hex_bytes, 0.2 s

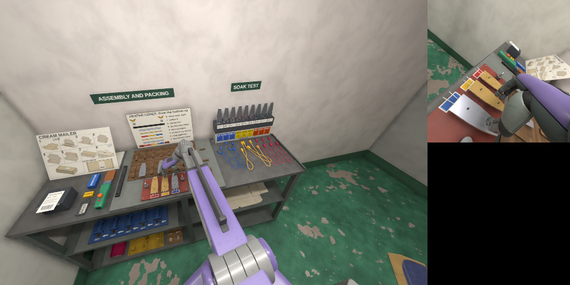R -269 729 598, -4 100 1, -97 -4 -24, 46, tips 15 17 122, 24 77 123, 7 78 123, -8 31 75, -18 31 67. Base. Camera 1618, 0 62 78, 100 0 0

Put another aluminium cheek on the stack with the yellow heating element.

6189148717FF81F7FF84B7FF811800800800800800800800800800800800800800800800800
